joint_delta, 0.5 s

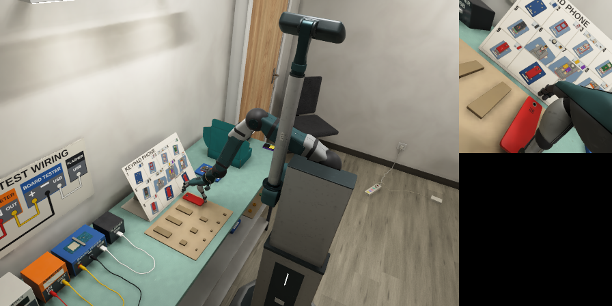R joints -95 64 97 -20 7, -6 590 40, -7 3 -100, 1 100 3, 96, tips 15 -22 118, 22 116 118, 4 116 119. Torso joints 790. Base. Camera -1076 -70 1150, 76 34 -55, 46 -88 9

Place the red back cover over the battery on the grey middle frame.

R496533477485499500t500500500i500500500 B500500500
